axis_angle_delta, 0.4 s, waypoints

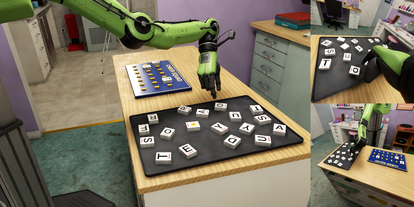R 401 -576 946, 6 -27 -96, -99 -10 -3, 25, tips 15 19 124, 15 76 126, 6 43 74, -10 40 66. Base. Camera -370 -844 1344, 72 50 -48, 54 -84 -7

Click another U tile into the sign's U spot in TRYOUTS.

position: -5.8 -6.5 0.1; rotation: -0.33 0.23 0.91 22.4; gripper: 2.9; thumb: 0.0 -0.3 0.0; index: 0.0 0.3 0.0; middle: 0.0 0.0 0.0; ring: 0.0 0.0 0.0
base: 0.0 0.0 0.0
